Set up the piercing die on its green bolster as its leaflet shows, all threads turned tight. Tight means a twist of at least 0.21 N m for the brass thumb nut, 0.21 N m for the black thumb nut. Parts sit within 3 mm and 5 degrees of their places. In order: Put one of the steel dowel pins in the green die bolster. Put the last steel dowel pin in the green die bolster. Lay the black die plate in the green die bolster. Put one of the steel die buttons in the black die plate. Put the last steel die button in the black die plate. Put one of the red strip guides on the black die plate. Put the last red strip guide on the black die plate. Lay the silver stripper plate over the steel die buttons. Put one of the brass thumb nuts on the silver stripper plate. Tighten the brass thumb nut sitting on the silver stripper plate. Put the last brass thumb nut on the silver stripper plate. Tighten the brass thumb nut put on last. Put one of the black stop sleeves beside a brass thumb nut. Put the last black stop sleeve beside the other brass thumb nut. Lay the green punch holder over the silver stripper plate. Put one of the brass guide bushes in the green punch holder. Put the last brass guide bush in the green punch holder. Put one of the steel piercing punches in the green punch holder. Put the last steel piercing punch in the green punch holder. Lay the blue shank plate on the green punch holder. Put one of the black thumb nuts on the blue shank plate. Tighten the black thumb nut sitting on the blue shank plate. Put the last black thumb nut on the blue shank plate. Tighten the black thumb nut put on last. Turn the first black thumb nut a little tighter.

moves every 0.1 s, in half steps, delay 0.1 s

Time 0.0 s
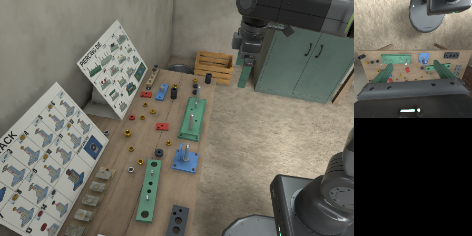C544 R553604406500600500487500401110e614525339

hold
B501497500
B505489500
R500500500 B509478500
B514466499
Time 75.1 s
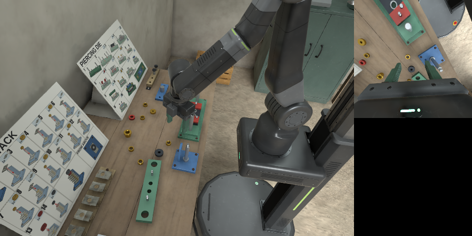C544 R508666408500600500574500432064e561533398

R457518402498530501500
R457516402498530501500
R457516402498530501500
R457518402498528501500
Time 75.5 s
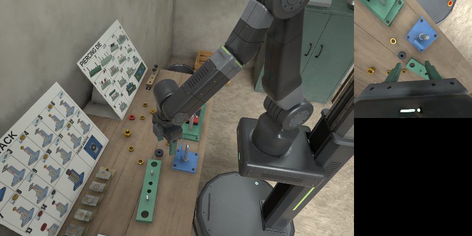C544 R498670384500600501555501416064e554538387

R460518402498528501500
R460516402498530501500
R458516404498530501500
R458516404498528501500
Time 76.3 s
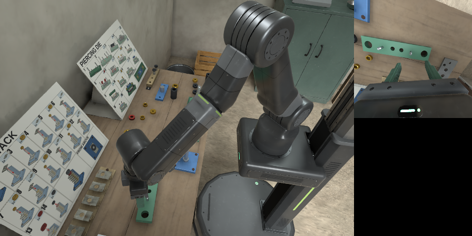C544 R479678341500600501514501401064e541554364

R461514404498530501500
R459516405498528501500
R464524416500524500500
R471534431500520500500
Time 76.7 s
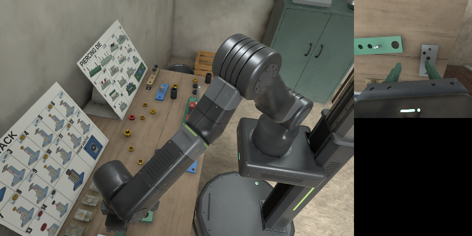C544 R470681320500600500493500400064e536565352

R483536459498514501500
R494532483
R501518497
hold
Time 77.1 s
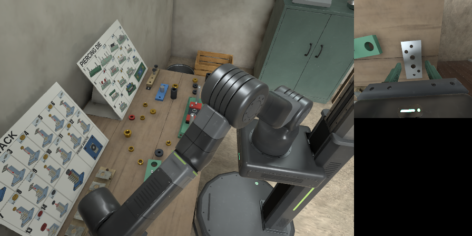C544 R466689310500600501482501402064e532576346

hold
hold
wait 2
R502496503
hold
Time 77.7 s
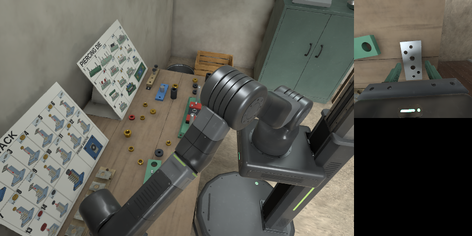C544 R466690310500600500482500402064e532576345

hold
hold
R504508502500502500500
R504516502499502498500
R502520503
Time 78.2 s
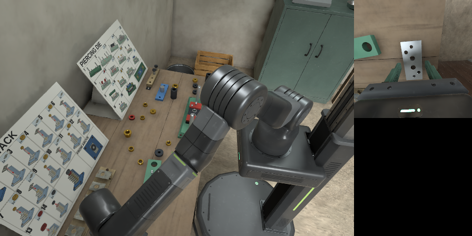C544 R466690310500600500482500402064e532576345

R501516502
R503510501
hold
R501498502
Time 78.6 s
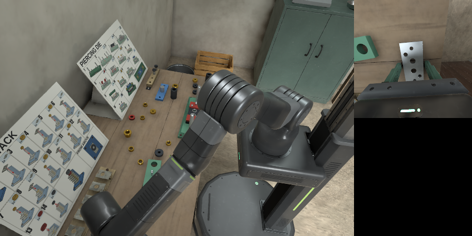C544 R466694310501600500482500402064e530578345

R501498502500500500480
hold
hold
hold
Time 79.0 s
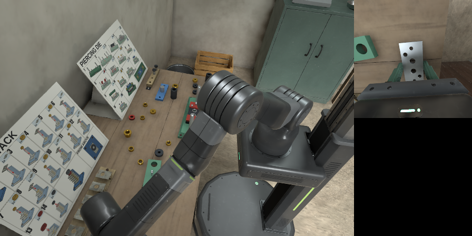C544 R466694310501600500482500402054e530579345

R501496502
R501488502
R503476505
R512454523498494501500
R522440545498486501500
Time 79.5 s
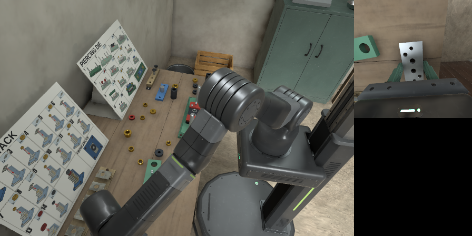C544 R466692311501600500482500402054e531577345

R533442571501478502500
R542456589503472501500
R546462599500468500500
R547464600500468500500
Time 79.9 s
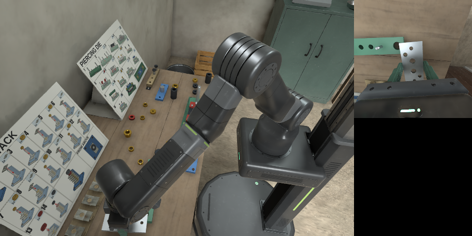C544 R473681327500600500500500400054e537563354

R547464600502470499500
R546464599502470499500
R546464599500468500500
R547464600500468500500
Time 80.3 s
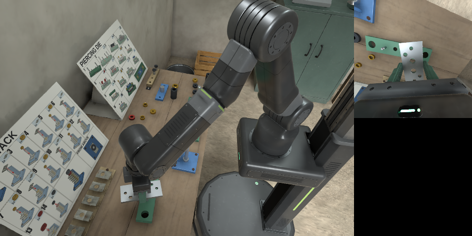C544 R483674348500600500523500403054e543550367

R547464600502468499500
R547466600502470499500
R546466599500470500500
R547466600500468500500
